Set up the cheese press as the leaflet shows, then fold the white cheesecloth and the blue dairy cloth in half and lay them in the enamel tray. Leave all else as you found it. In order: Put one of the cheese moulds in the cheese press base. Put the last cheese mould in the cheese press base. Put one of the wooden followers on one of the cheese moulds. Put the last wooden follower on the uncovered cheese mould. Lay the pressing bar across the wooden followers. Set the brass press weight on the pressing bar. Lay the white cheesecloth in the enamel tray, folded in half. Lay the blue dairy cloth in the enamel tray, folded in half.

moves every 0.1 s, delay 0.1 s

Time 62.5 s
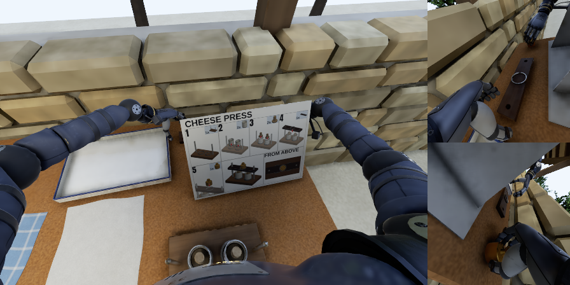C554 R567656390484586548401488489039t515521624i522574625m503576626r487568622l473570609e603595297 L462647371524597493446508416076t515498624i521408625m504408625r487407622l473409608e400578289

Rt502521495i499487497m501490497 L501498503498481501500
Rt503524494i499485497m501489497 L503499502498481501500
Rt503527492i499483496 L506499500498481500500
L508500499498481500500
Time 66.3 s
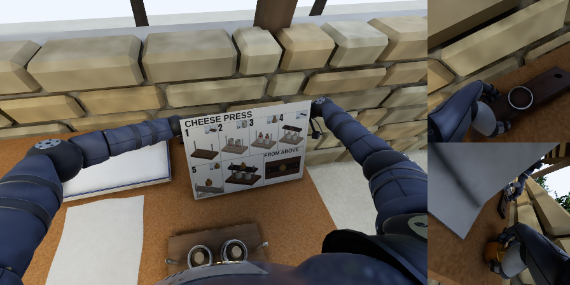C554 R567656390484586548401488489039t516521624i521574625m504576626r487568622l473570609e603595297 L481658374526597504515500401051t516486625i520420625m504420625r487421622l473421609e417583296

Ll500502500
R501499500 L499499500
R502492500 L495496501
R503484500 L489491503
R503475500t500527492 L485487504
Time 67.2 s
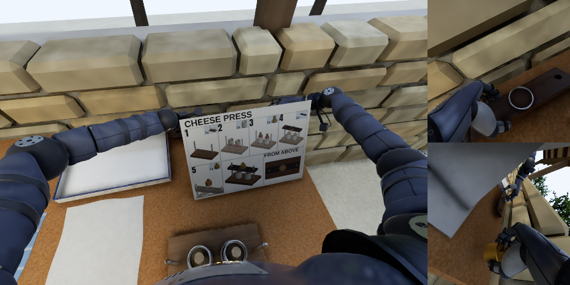C554 R570642390484586548401488489039t518521624i521574625m504575626r487568622l473570609e608590296 L473651376525597504516500401051t517487625i521421625m504421625r488421622l473422609e410579295

R506454500 L489464502
R503453499t498527492e511481500 L492459501
R499452498e509481502 L496456500
R497455498e507482502 L500454498
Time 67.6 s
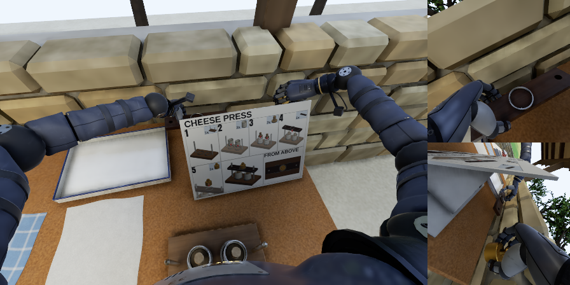C554 R572623390484586548401488489039t517521624i521573625m504575626r487568622l473570609e613582295 L469636378525597504516500401051t517487625i522421626m504421625r487421622l473422609e404570295

R497460499 L503453497
R497468499 L503457498
R498474499 L503463498e499479502
R498480498 L503470498
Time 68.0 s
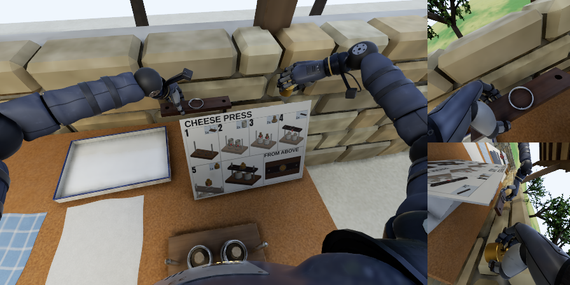C554 R571606390484586548401488489039t516521624i521573625m504575626r487568622l473570609e615576296 L469616377525597505516501401051t517487625i522421626m504421625r487421622l473422609e402560295

R498486498 L502476498
R499493499 L501482498
R500496499 L500488499t501445477l500503500
L500494499
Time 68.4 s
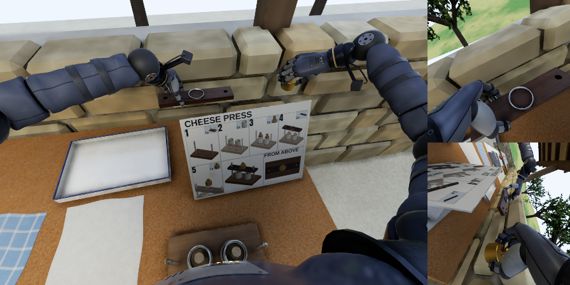C554 R570601390484586548401488489039t516521624i521573625m504575626r487568622l473570609e615574297 L470605377525597504516500401051t517487625i522421626m504421625r487421622l473422609e401554295

hold
hold
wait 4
R499497498 L499498498
hold
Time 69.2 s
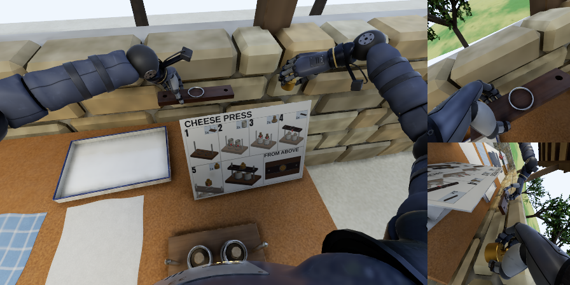C554 R570601390484586548401488489039t516521624i521573625m504575626r487568622l473570609e615574297 L470604377525597504515500401051t516487625i522421626m504421625r487421622l473422609e401553295

hold
hold
R500496499 L500497499
R500490499e501492500 L500492499e500491500
R500483499e501485500 L500484499e500484500
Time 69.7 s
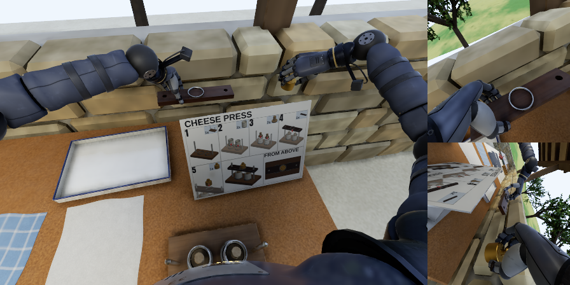C554 R570600390484586548401488489039t516521624i521573625m504575626r487568622l473570609e615574297 L470604376525597504516500401051t516487625i521421626m504421625r487421622l473422609e401553295

R500476498e500481500 L499477499e500481500
R499475497e500479500 L499475498t501445477r501509498e500480500
R499476498e500478500 L499477498e500479500
R500477499e500479500 L500478499e500479500
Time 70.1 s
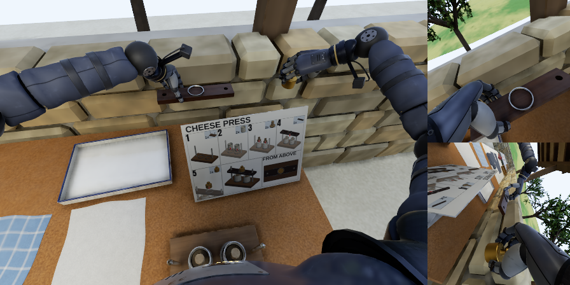C554 R570599390484586548401488489039t516521624i521573625m504575626r487568622l473570609e615572297 L470602376525597504515500401051t516487625i521421626m504421625r487421622l473422609e401551295

R500478499e501480499 L500479499e500480500
R500481499e501482499 L500481499e500482500
R500481498e500483499 L499483499e500483500
R499479498e500481499 L499480499e500481500
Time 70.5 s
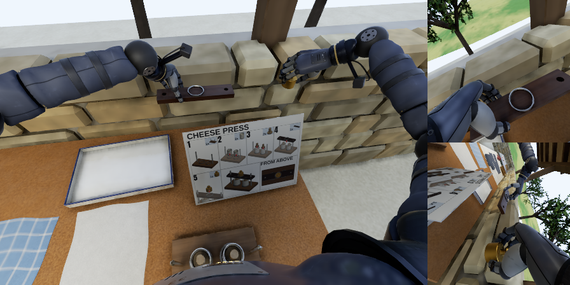C554 R570599390484586548401488489039t516521624i521573625m504575626r487568622l473570609e615573297 L470602376525597504516500401051t514488625i522422626m504421625r488422621l473422609e401552295

R499478498e500479500 L499479499e500480500
R500479499e501479499 L500481498e500480500
R500485499e501483499 L500486498e500484500
Re500492499
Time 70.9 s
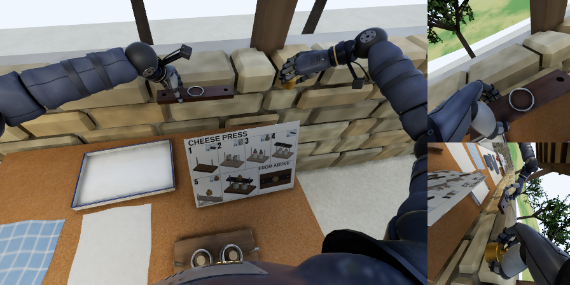C554 R570599390484586548401488489039t516521624i521573625m504575626r487568622l473570609e615573297 L470603376525597504516500401051t514488625i522422626m504421625r488422621l473422609e401552295

hold
Lt504444477i499531491m500517496r501508499
hold
hold
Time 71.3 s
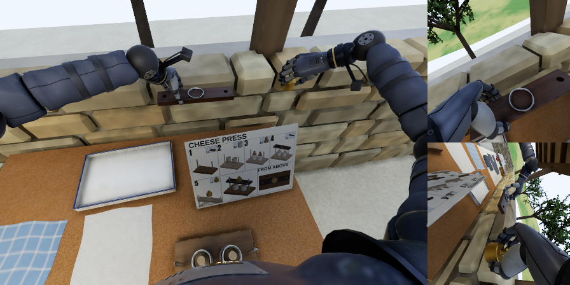C554 R570601390484586548401488489039t516521624i521573625m504575626r487568622l473570609e615574297 L470604376525597504515500401051t514488625i522422626m504421625r488421621l473422609e401553295

hold
B495500500
B486500500
B477500503
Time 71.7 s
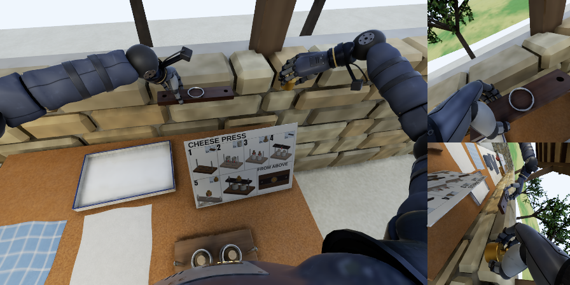C554 R570601389484586548401488489039t516521624i521573625m504575626r487568622l473570609e615574297 L470604376525597504516500401051t515488625i522422626m504421625r488421621l473422609e401552294

B468500508
B459499510
B451499510
R498495495501500500500 B446498509
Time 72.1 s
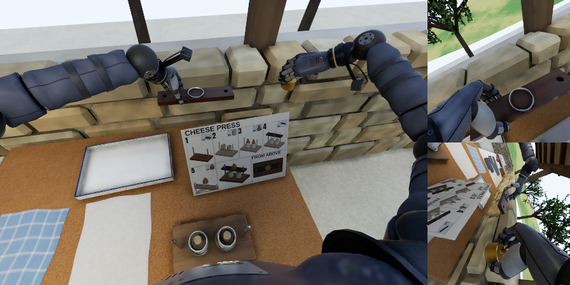C554 R570601390484586548401488489039t516521624i521573625m504575626r487568622l473570609e614574299 L470604376525597504515500401051t515488625i522422626m504421625r488421621l473422609e401552297

B441498507
B437498505
B434498503
B433498503
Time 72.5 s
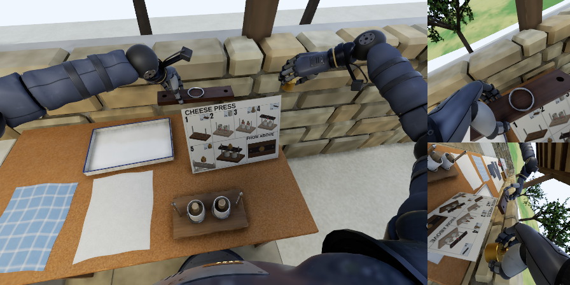C554 R570601389484586548401488489039t516521624i521573625m504575626r487568622l473570609e615574299 L470604376525597504516500401051t515488625i522422626m504421625r488421621l473422609e401552298

B433498502
Rt499527493m501489496 B435498500
B438498499
B442499498
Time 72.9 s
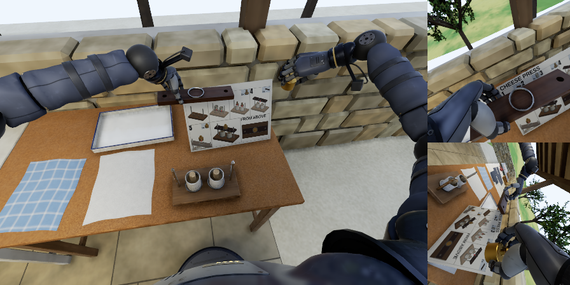C554 R570600390484586549401488489039t515520624i521573625m504575626r487568622l473570609e615574300 L470604376525597504515501401051t515488625i522422626m504421625r488421621l473422609e401553299

B448499497
Lt505444477l499503500 B456499497
B463499498
R498499502 B472499498
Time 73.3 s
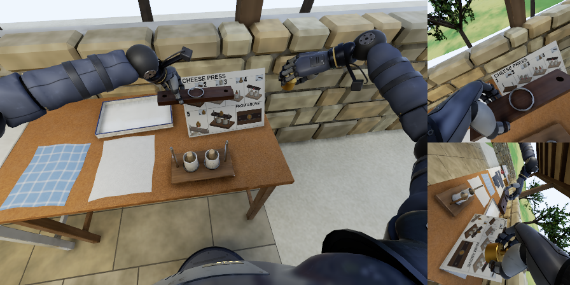C554 R570600390484586549401488489039t515520625i521573625m504575625r487568622l473570609e615574299 L470603377525597505516501401051t515488625i522422626m504421625r488421621l473422609e400553298

B481499498
B491499498
Ll500504500
hold
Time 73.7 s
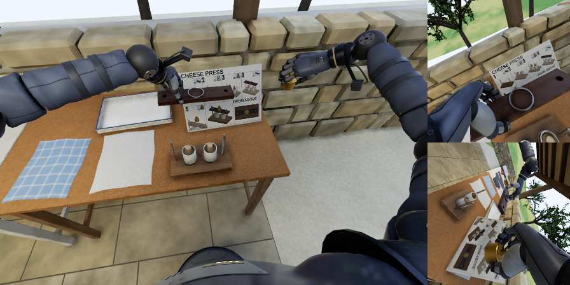C554 R570600390484586549401488489039t515520625i521573625m504575625r487568622l473570609e615574298 L470603377525597505516501401051t516488625i522421626m504421625r488422621l473422609e401553296

hold
Rt501528492i499485497
hold
hold
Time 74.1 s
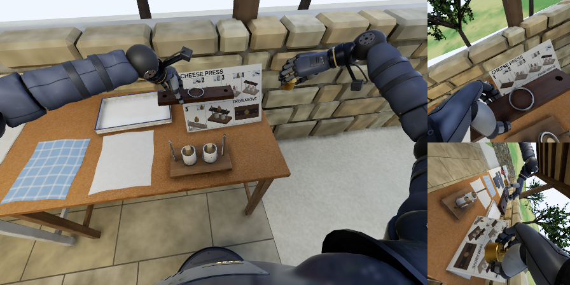C554 R570601390484586548401488489039t514520625i521573625m504575625r487568622l473570609e615574296 L470604376525597504516500401051t516488625i522422626m504422625r488422621l473423609e401552295

hold
hold
R500499499 L500501499 B500500500
R496501496500504500500 L499507493
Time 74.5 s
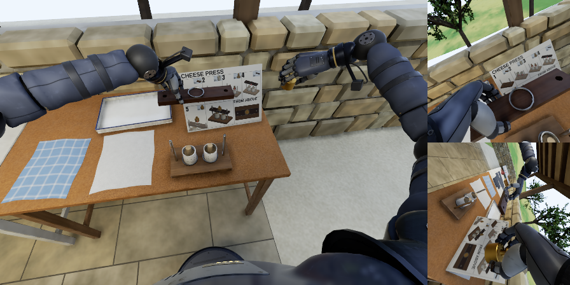C554 R570600390484586548401488489039t514520625i521573626m504575625r487568622l473570609e615574297 L470604376525597504515500401051t516488625i522422626m504422625r488422621l473423609e401552295

R492504492500508500500t502528492 L499515486500501500500
R488510487500511500500 L498524478500502499500
R485513484501515500500 L498533472500503499500
R482515483501517500500 L499537469500503500500e487518489
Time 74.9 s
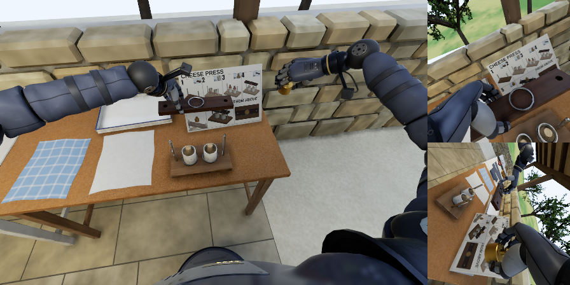C554 R567605386491586550401488503039t515520625i521573626m504575625r487568622l473570609e618575292 L470613370526597504513500401051t516488625i522421626m504422625r488422621l473423609e398556293

R481516483500518500500 L499537470500502500500e489516490
R482517483500518500500 L499533475500502499500
R482517483500518500500 L499528480500502499500
R481515484500518501500 L499520488
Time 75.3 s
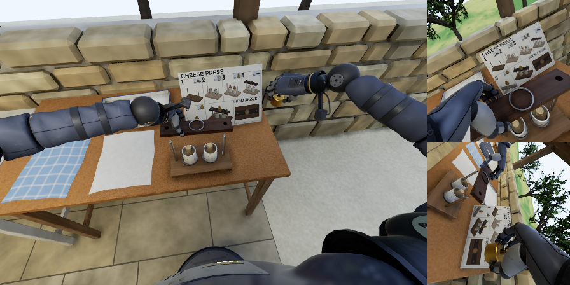C554 R559613379506586550405489530039t515520625i521573626m504575625r487568622l473570609e624574285 L470628358526597503510500400051t516488625i522422626m504422625r488422621l473423609e393564289

R481516484500518501500 L500513494500501500500
R482516484501518500500 L500506498
R483515486501517500500 L500502499
R486512488500515500500
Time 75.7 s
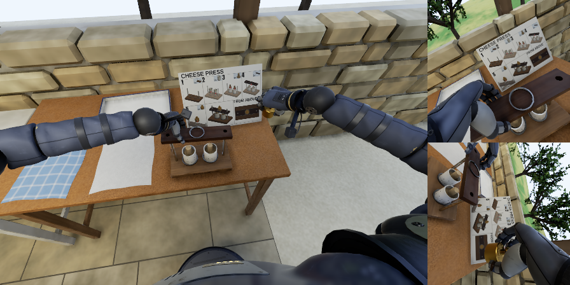C554 R552621372518586547417488554039t515520625i521573626m504575625r487568622l473570609e623578284 L470634356526597502509500400051t516488625i522422626m504422625r488422621l473423609e393568287

R488510490500513500500
R491506492501510500500
R494503494501506500500
hold
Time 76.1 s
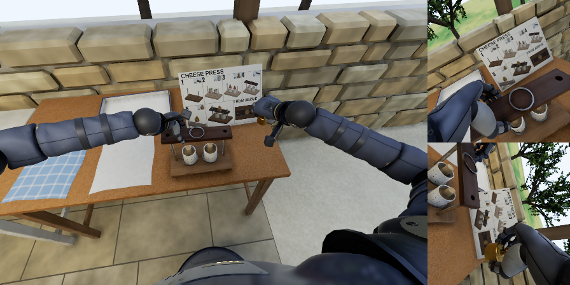C554 R547625369526586544427488568039t515520625i521573626m504575625r487568622l473570609e618587285 L470634356525597502509500400051t516488625i522422626m504422625r488422621l473423609e393568287

Rt503528492i499485496m500489497
hold
Lt502444476i498532490m501517495r500507499l501504500
hold
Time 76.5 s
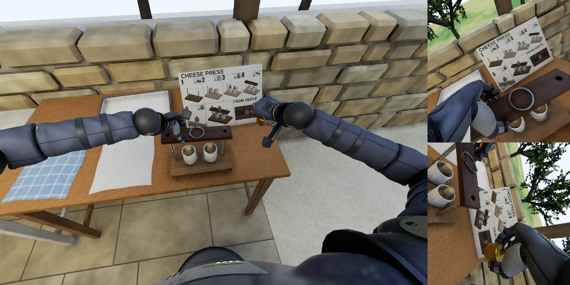C554 R547626368526586543428488568039t517520625i521573626m504574625r487568622l473570609e617588285 L470634356525597502509500400051t516488625i522422626m504422625r488422621l473423609e393568287

L499501500500499497500
L498503500500498496500
Rt500528492m501490497 L498505500501498497500
L499506500501499498500
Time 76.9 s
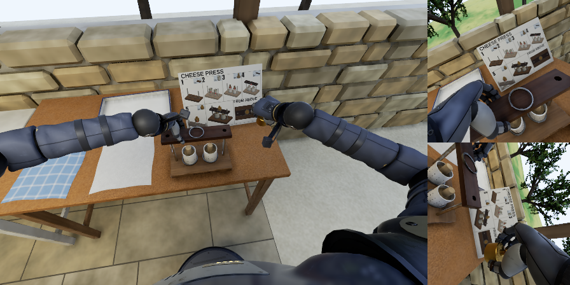C554 R547626368526586543428488568039t517520625i521573625m504574625r487568622l473570609e617588285 L470635356529596503510500401051t515488625i519421625m504422625r488422621l473423609e392570286

L500509499
L500510499500500499500
L500513499
L500517499e504506501
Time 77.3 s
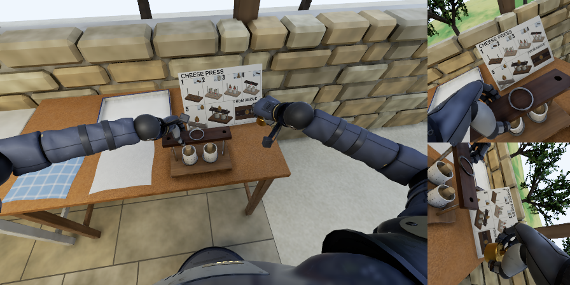C554 R547626368526586543428488568039t517520625i521573625m504574625r487568622l473570609e617588285 L470639356530595503511500401051t515487625i519421625m504422625r488422621l473423609e393573286

L499521499
Rt499528492 L499522499
L499518499
L499513499t502445477l500503501
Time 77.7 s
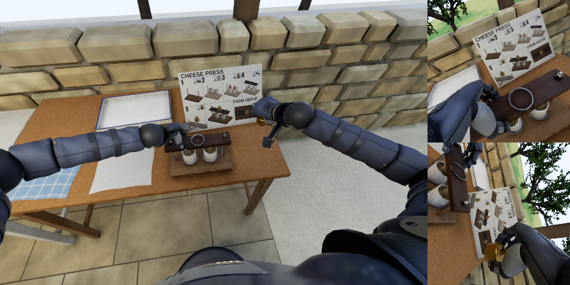C554 R547626368526586544428488568039t517520625i521573625m504574625r487568622l473570609e617588285 L470648356530595503511500401051t515488625i519421625m504422625r488422621l473423609e394577286

L499510499
L499508499
Ll500501500
hold
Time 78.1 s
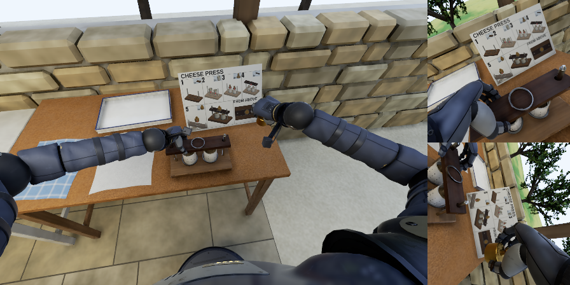C554 R547626368526586543428488568039t516520625i521573625m504574626r487568622l473570609e617588285 L470653356530595503511500401051t515488625i519421625m504422625r488422621l473423610e396580285

hold
L499501499t499469493i501517497m500509498r500504500l500501500
Lt501500500i500501500m500501500r500501500
Lt500501500i500498500m500499500r500498500l500499500
Lt500502500i499497500m500497500r500497500l500498500
L499500499t499502500i499496500m500496500r500496500l500495500
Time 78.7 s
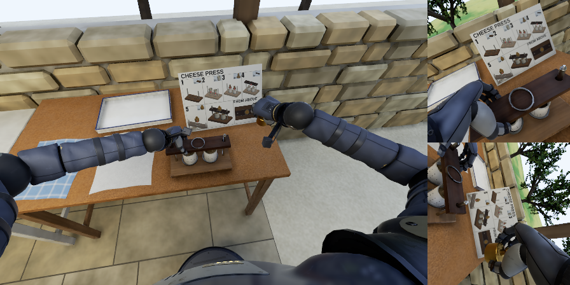C554 R547626369526586544428488568039t516520625i521573625m504574626r487568622l473570609e617588285 L470653357530595504511500401055t516491625i520420625m504421625r487421621l473422609e396580285

Lt500508499i500493500m500492500r500492500l500491500
Lt500508499i501490500m500490500r500489500l500491500
Lt500504500i501494500m500494500r500494500l500495500
Lt500499500i501499500m500499500l500497499
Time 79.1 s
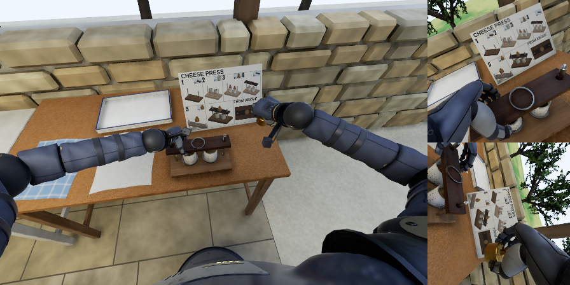C554 R547626368526586543428488568039t516520625i521573625m504574626r487568622l473570609e617588285 L470653356530595503511500401070t516497624i520412626m504412625r487412622l473412609e396580285

hold
Lt500498500l500498499
hold
hold
R490499497500502499500 L500490499
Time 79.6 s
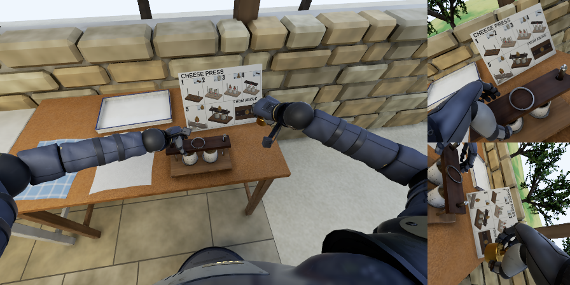C554 R547626368526586544428488568039t516520625i521573625m504574626r487568622l473570609e617588285 L470653356530595503511500401070t515496624i521411626m504411625r487410621l473413610e396580285

R479499495500503499500 L498480499
R465498493500505500500 L489477497500505502500
R455498491500506500500 L479480493500510504500e482475494
R449498490500506500500 L472485490501513505500e479474490
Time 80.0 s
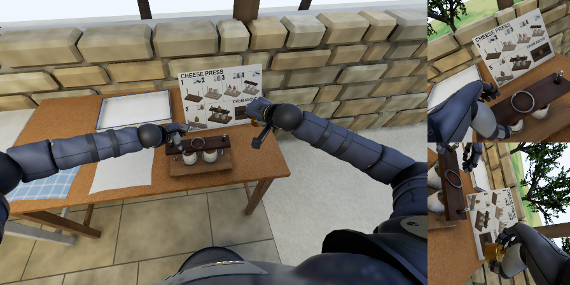C554 R538626367529586542431488572039t515520625i521573625m504575626r487568622l473570609e610594289 L468647356529596503508500400070t515496624i521411626m504411625r487410621l474413610e392576285

R448498490501507500500 L467491489501515506500e477474486
R449501489501508499500 L466493489501517506500
R450503489500507499500 L467493489501517506500
R451508490500507500500 L467493489501516506500
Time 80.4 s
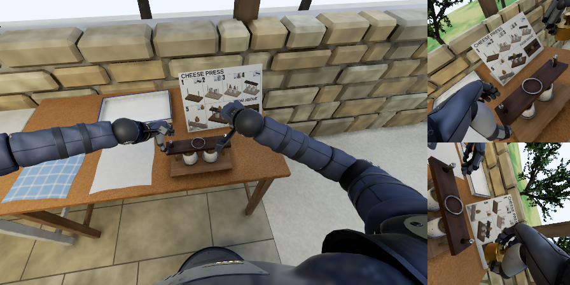C554 R517627363533586539439488579039t515520625i521573625m504575626r487568622l473570609e589606297 L454642352521598499485502401070t515496624i521411626m504411625r487410621l474413610e384565279

R452512490501507500500 L468494489501515506500
R453517490500507500500e451510503 L473495490501514505500e491476491
R456518491500506500500e455507501 L478495492500511504500
R464518493501505500500e462506498 L484496495500508503500
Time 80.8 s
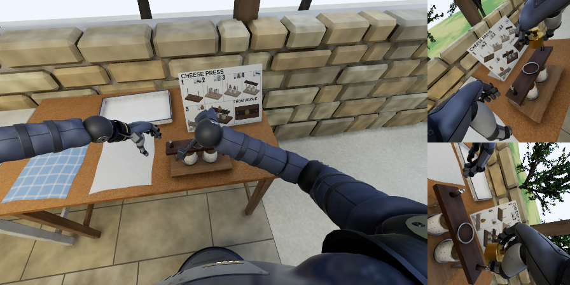C554 R496633359538586535449488585039t515520625i521573625m504575626r487568622l473570609e566613300 L440639347512599497463501407070t515496624i521411626m504411625r487410621l474413610e378555273

R472516494501505500500 L491498496500505502500
R484513496500503501500 L496499498500503501500
R493510497 L499499499500501501500
R499505498
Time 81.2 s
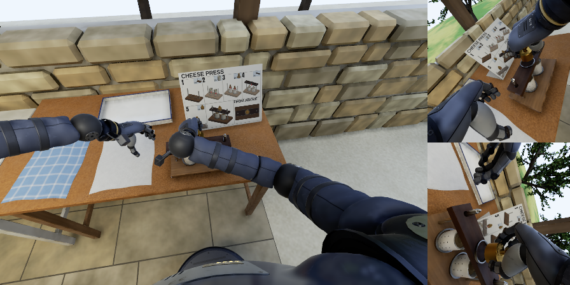C554 R483641356540586532455488588039t515520625i521573625m504575626r487568622l473570609e553615299 L435638345509600496455500411070t515496624i521411626m504411625r487410621l474413610e377551272

R500501499
hold
hold
L500500499
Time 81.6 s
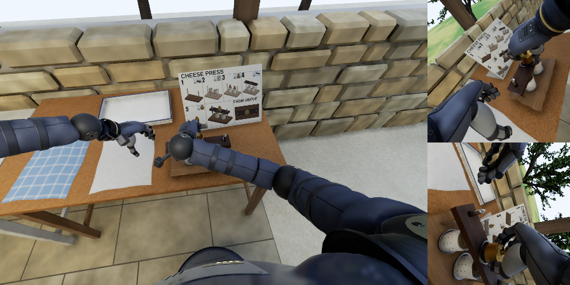C554 R482643356540586532455488588039t515520625i521573625m504575626r487568622l473570609e552615298 L435638345508600496455500411070t515496624i521411626m504411625r487410621l474413610e376551272

hold
hold
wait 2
R501498500
hold
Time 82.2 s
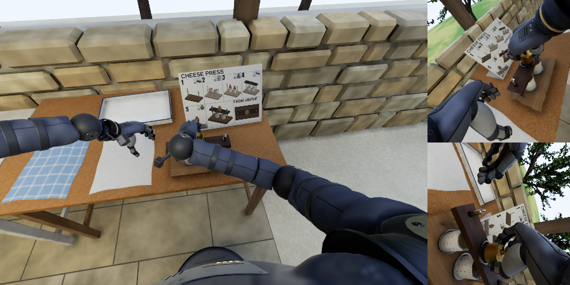C554 R483643356539586532455488588039t515520625i521573625m504575626r487568622l473570609e552615298 L435638345508600496455500411070t515496624i521411626m504411625r487410621l474413610e376551272

hold
hold
R500499501497500500500
R500500503495500501500
R500502503495500502500
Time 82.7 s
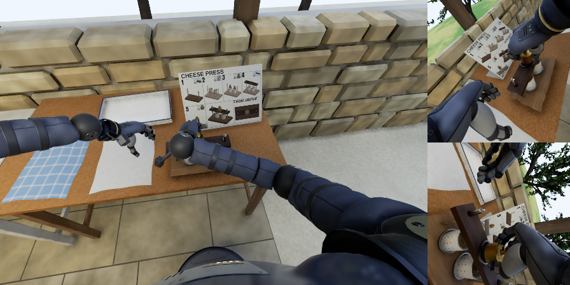C554 R483643356539587531455490588039t515520625i521573625m504575626r487568622l473570609e552615299 L435638345508600496455500411070t515496624i521411626m504411625r487410621l474413610e376551272

R500504502496500502500
R501505500
R501505499
R500503499
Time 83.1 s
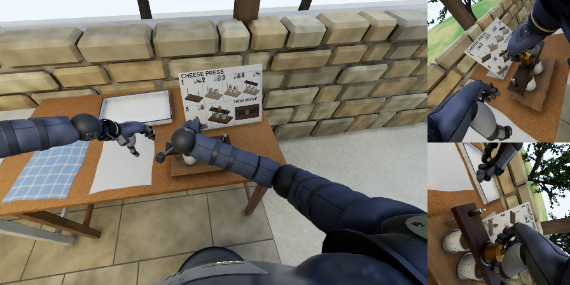C554 R483645357537589525455494589039t515520625i521573625m504575626r487568622l473570609e552615298 L435638345508600496455500411070t515496624i521411626m504411625r487410621l474413610e376551272

hold
hold
hold
R500499500
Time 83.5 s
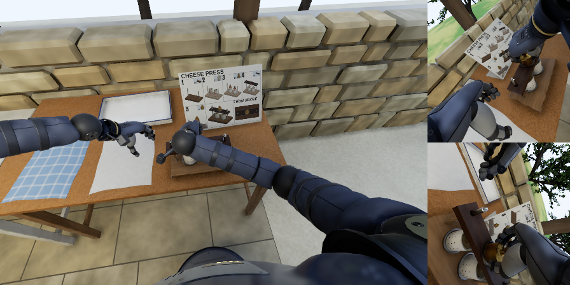C554 R483646357537589526455493589039t515520625i521573625m504575626r487568622l473570609e552615298 L435638345508600496455500411070t515496624i521411626m504411625r487410621l474413610e376551272

R501501500t500521495i500489498m501492498
Rt500507499i500496500m500497500
Rt500499500i500501500m500501500r500501500l500501500
Rt500498500i499502500m500502500r500503500l500503500
